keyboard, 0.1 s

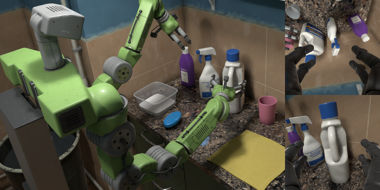R 265 805 1402, 35 9 93, 92 15 -36, 118, tips 18 -67 147, 18 67 147, -18 67 147, -18 -67 147. L 84 630 1535, 44 85 30, -37 -13 92, 78, tips 18 47 147, 18 -47 147, -18 -47 147, -18 47 147. Camera 1902, -7 50 86, 99 14 0

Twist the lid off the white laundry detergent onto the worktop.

R> d1 f6 s2 k2 l1
